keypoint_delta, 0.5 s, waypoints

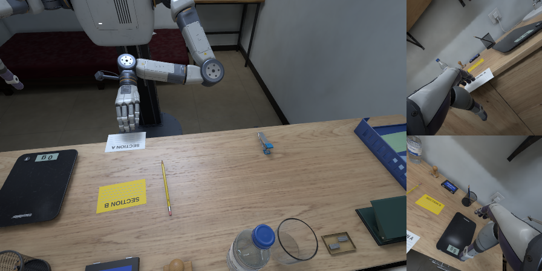R -401 274 321, 0 100 0, 16 0 -99, 96, tips 15 -12 123, 21 106 124, 4 106 125, -13 107 122, -28 104 102. L -255 518 495, 8 88 -48, -14 48 86, 85, tips 15 3 124, 21 -97 126, 4 -97 126, -13 -98 122, -28 -99 105. Camera 1328, 3 75 66, 100 -3 0

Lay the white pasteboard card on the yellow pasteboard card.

R500500500 L501511505507478446497492507t500485500i500519499m500522499r500522500l501521503
